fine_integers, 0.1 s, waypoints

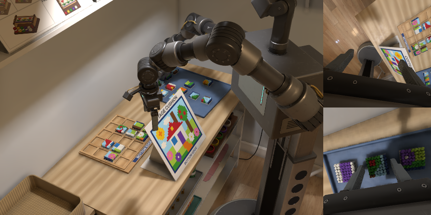R 277 -827 31, 19 -24 -95, -78 -63 0, 65. L 536 -20 435, 0 0 -100, 0 -100 0, 110. Base. Camera 786 1043 1330, -21 -76 -61, -96 29 -3
27677,-82715,3064,26840,-12823,4237,6482,53578,-1980,43528,-31413,7,0,11000,0,0,0

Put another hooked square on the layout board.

27630,-82657,2910,26892,-12737,4361,2482,53658,-2033,43517,-31420,14,-6,11000,19,-13,-12
